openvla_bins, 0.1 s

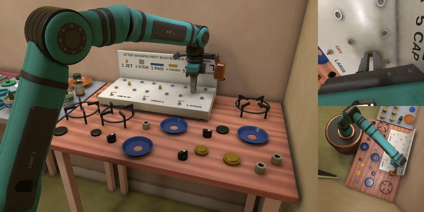R 148 -74 1071, 2 88 48, 33 -46 83, 12. Camera 522, -2 -88 -48

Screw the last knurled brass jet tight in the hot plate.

128 128 128 128 143 136 0
